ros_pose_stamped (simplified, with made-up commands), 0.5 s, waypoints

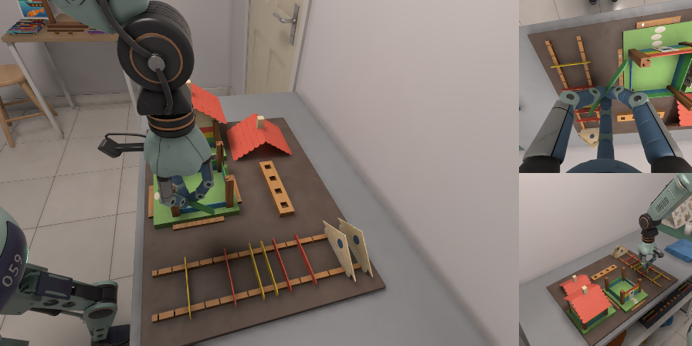R 393 -21 959, 0 0 -100, 60 80 0, 0, tips 0 -8 146, 4 4 145, -6 4 145. Base. Camera 409 -334 1320, 25 67 -70, 96 -27 8
pose: {position: {x: 0.3934, y: -0.0211, z: 0.9590}, orientation: {x: 0.319, y: 0.948, z: -0.002, w: 0.002}}
gripper: {position: 0.0000}
thumb: {thumb_x: 0.0000, thumb_y: -0.0078, thumb_z: 0.1457}
index: {index_x: 0.0044, index_y: 0.0040, index_z: 0.1454}
middle: {middle_x: -0.0057, middle_y: 0.0041, middle_z: 0.1449}
base: {forward: 0.0000, left: 0.0000, turn_left: 0.000}

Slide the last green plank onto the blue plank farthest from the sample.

pose: {position: {x: 0.4112, y: 0.0183, z: 0.9579}, orientation: {x: 0.138, y: 0.990, z: -0.003, w: 0.003}}
gripper: {position: 0.0275}
thumb: {thumb_x: 0.0000, thumb_y: 0.0149, thumb_z: 0.1299}
index: {index_x: -0.0226, index_y: -0.0129, index_z: 0.1205}
middle: {middle_x: 0.0215, middle_y: -0.0122, middle_z: 0.1209}
